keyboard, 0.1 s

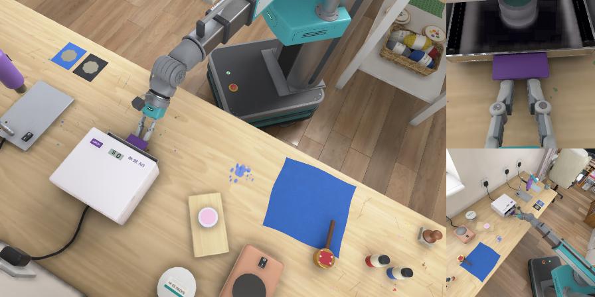R -156 802 389, -38 63 -68, -87 0 49, 14. Camera 827, 8 91 40, 100 -9 0

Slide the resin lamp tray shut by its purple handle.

> a3 s6
